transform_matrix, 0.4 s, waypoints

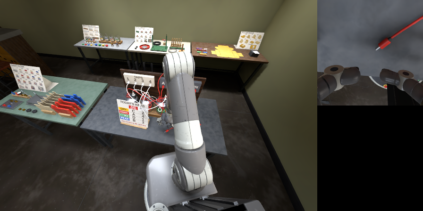R 458 -5 880, -4 16 -99, -42 -90 -13, 28, tips 0 -27 158, 30 125 157, 0 25 160, -30 125 157. Base. Camera 15 142 1730, 62 -12 -77, -19 -98 0
matrix: 0.905 -0.425 -0.039 0.458 -0.414 -0.897 0.157 -0.005 -0.102 -0.126 -0.987 0.880; gripper: 0.028; thumb: 0.000 -0.027 0.158; index: 0.030 0.125 0.157; middle: 0.000 0.025 0.160; ring: -0.030 0.125 0.157
base: 0.000 0.000 0.000

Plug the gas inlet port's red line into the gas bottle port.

matrix: 0.567 -0.823 -0.031 0.459 -0.815 -0.566 0.120 -0.029 -0.116 -0.043 -0.992 0.858; gripper: 0.029; middle: 0.000 0.026 0.160; ring: -0.030 0.124 0.157
